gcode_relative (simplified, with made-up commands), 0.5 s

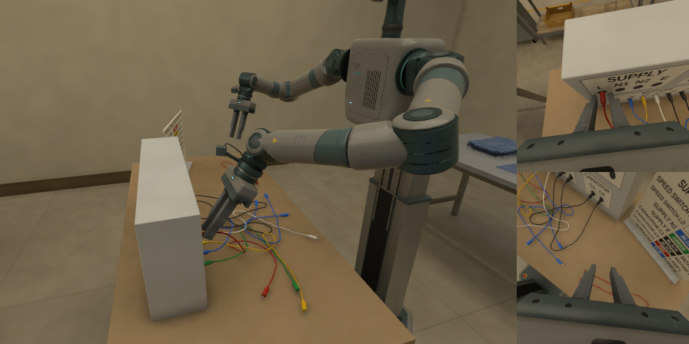R 492 -419 245, 30 17 -94, 49 -87 0, 34. L 738 254 207, 58 0 -82, 0 -100 0, 26. Base. Camera 825 902 646, -30 -87 -40, -95 32 1

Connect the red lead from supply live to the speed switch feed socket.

T2 G91 G1 X-35.5 Y0.5 Z19.4 A-0.3 B-0.1 C0.0 S26.4
